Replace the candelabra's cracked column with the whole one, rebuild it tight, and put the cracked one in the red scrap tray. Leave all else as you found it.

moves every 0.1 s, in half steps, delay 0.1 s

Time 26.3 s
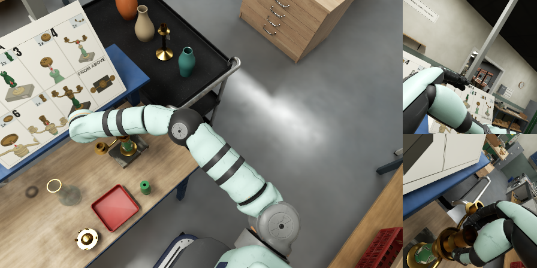C565 R455720349500600500569500572033t513517604i520562605m505562605e509651320 L413632235562506578574527439081t513510603i518411604m503411605e427687138

hold
Rt500505500i500496500m500495500
hold
Rt500505500i500496500
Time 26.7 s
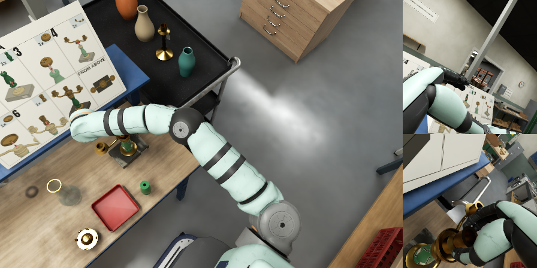C565 R456720349500600500569500572029t513518604i520560605m505559605e509651320 L414632235562506578574527439081t513510603i518411604m503411605e427687138

Rt500504500i500496500m500495500
Rt500504500i500496500m500495500
Rt500504500i500501500m501500500
Rt500502499i500499500m500498499
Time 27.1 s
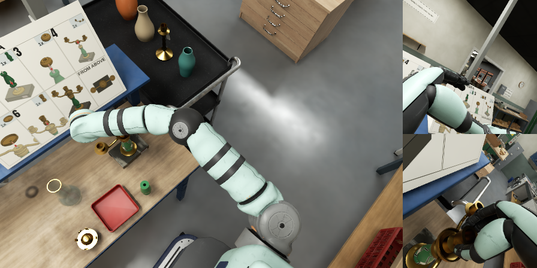C565 R456720349500600500569500572021t513523605i520557605m505555606e509651320 L414632235562506578574527439081t513510603i518411604m503411605e427687138

Rt500509497i499496499m500496498
Rt501515495i499492498m500492497
Rt501517495i499492498m500491497
Ri499492498m500491497
hold
